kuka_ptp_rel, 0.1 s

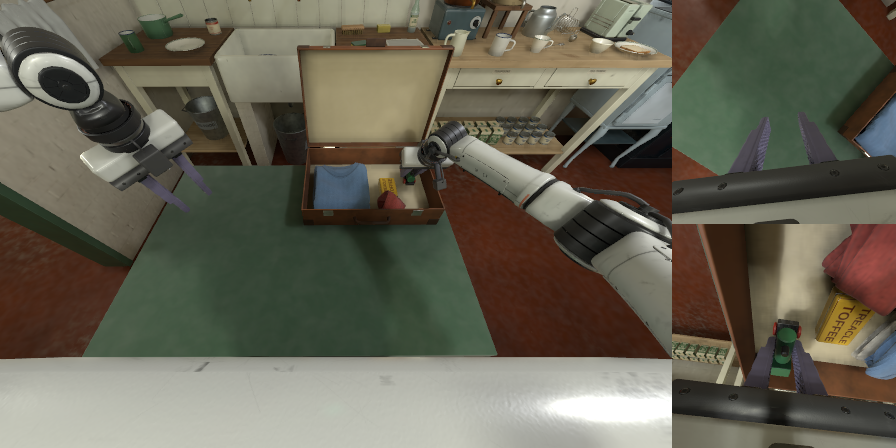R joints 62 28 -67 61 -134 58 35, 710 -242 46, 53 0 -85, 0 100 0, 27. L joints 120 61 -121 112 94 -74 97, 463 303 201, 18 0 -98, 75 -65 14, 45. Torso joints 402. Base. Head 0 55. Camera 142 0 560, 57 0 -82, 0 -100 0

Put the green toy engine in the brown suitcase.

R: PTP_REL {A1 -0.08, A2 -0.33, A3 -0.04, A4 -0.57, A5 0.01, A6 -0.05, A7 0.05}
R: GRIP(23.4)
